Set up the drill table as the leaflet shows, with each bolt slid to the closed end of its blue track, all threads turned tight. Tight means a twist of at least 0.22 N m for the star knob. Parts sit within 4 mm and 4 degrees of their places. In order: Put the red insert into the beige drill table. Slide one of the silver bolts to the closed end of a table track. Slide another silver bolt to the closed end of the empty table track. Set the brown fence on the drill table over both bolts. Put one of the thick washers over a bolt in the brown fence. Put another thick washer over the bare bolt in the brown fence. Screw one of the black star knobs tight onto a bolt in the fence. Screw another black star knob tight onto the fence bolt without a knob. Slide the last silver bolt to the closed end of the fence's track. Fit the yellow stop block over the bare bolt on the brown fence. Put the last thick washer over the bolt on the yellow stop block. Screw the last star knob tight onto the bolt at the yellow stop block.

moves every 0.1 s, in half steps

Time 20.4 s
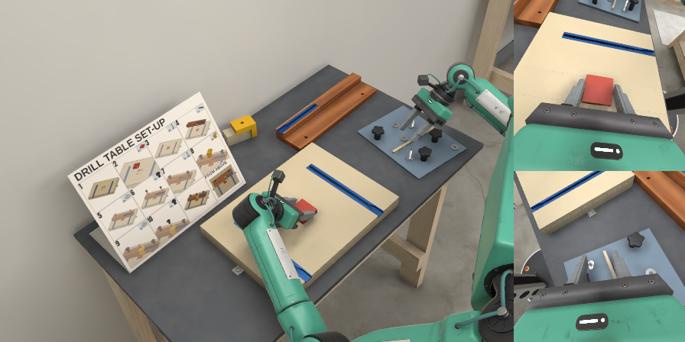C546 R588779547437574476464500593046e687780508 L509785488559560554568498427055e514768375

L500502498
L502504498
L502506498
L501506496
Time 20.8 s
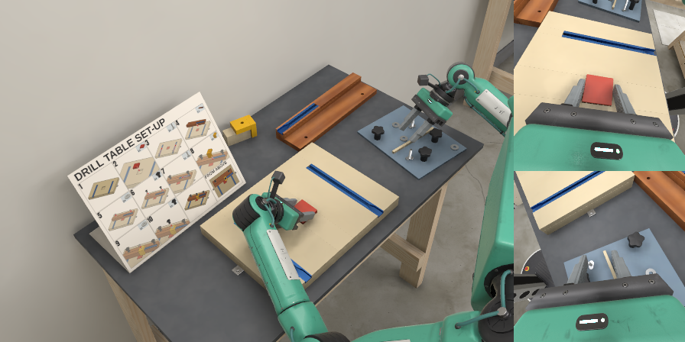C546 R588779547437574476464500593046e687780508 L509787488559560554568498427055e514769375

L500496498
L502492498
hold
hold
hold
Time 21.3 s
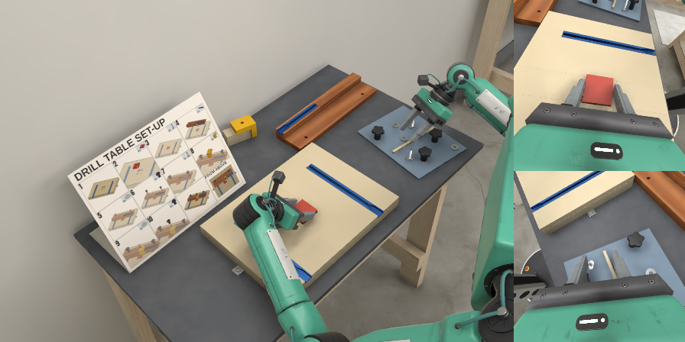C546 R588779547437574476464500593046e687780508 L510786488559560554568498427055e514769374

hold
hold
L499498496
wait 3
L500500498
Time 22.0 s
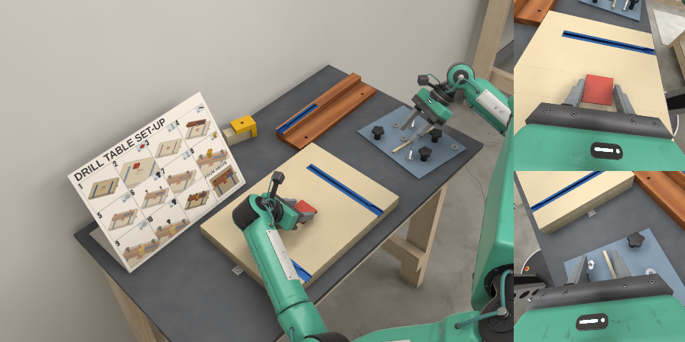C546 R588779547437574476464500593046e687780508 L509786488559560554568498427055e514769374

L500502498
L500504498
hold
L501502496
